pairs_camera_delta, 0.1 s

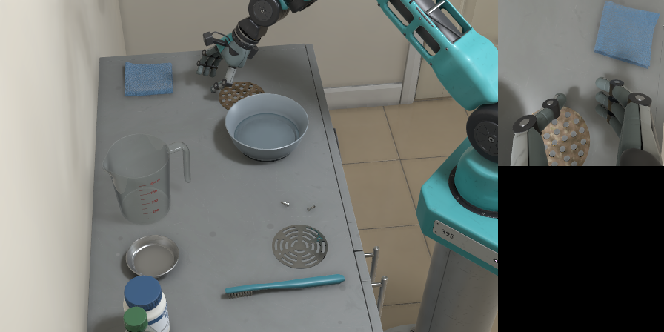R -85 -197 1874, -57 61 55, -36 -78 50, 35, tips 0 -26 122, 19 24 123, 0 24 123, -19 24 123. Camera 1248, -1 -70 -72

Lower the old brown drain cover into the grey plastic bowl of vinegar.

position x=+10 y=+13 z=-11 rotation rx=-0.1 ry=+0.1 rz=-0.2 grip=+1 thumb thumb_x=+0 thumb_y=+0 thumb_z=+0 index index_x=+0 index_y=+0 index_z=+0 middle middle_x=+0 middle_y=+0 middle_z=+0 ring ring_x=+0 ring_y=+0 ring_z=+0
